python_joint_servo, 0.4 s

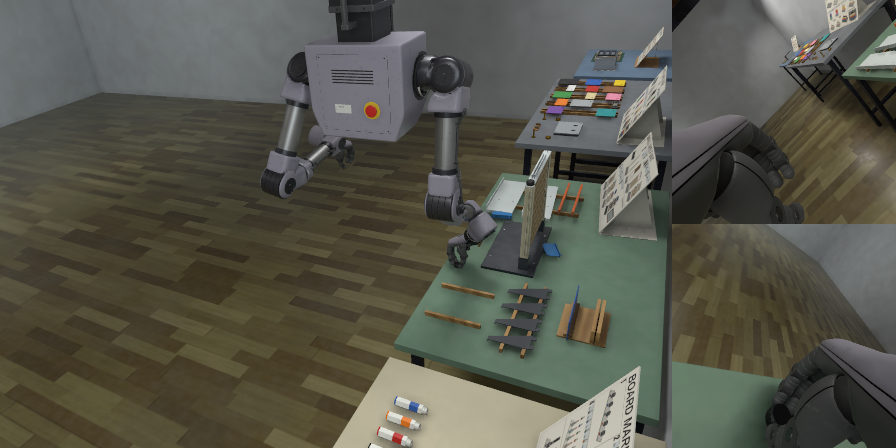R joints -19 1 83 43 -52 -83, 244 -182 3, 0 0 -100, 50 87 0, 17, tips 15 30 124, 22 63 126, 5 62 125, -11 40 62, -27 37 56. L joints -32 10 132 1 -48 1, 350 306 295, 26 10 -96, -96 12 -24, 25, tips 15 -27 124, 22 -67 125, 5 -66 125, -11 -40 66, -27 -38 59. Torso joints 642. Base. Camera -1293 -675 1095, 73 47 -49, 49 -87 -10
right.servo_j([-0.326, 0.025, 1.448, 0.750, -0.910, -1.448])
right.gripper.move(0.017)
right.move_thumb(0.015, 0.030, 0.124)
right.move_index(0.022, 0.063, 0.126)
right.move_middle(0.005, 0.062, 0.125)
right.move_ring(-0.011, 0.040, 0.062)
right.move_little(-0.027, 0.037, 0.056)
left.servo_j([-0.556, 0.175, 2.302, 0.011, -0.846, 0.010])
left.gripper.move(0.025)
left.move_thumb(0.015, -0.027, 0.124)
left.move_index(0.022, -0.067, 0.125)
left.move_middle(0.005, -0.066, 0.125)
left.move_ring(-0.011, -0.040, 0.066)
left.move_little(-0.027, -0.038, 0.059)
torso.move(0.642)
base.move(0.000, 0.000, 0.000)

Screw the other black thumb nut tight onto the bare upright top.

right.servo_j([-0.348, 0.024, 1.508, 0.730, -0.937, -1.416])
right.gripper.move(0.002)
right.move_thumb(0.017, 0.048, 0.119)
right.move_index(0.021, 0.052, 0.122)
right.move_middle(0.005, 0.053, 0.121)
right.move_ring(-0.011, 0.041, 0.058)
right.move_little(-0.027, 0.038, 0.053)
base.move(0.000, 0.000, -0.001)
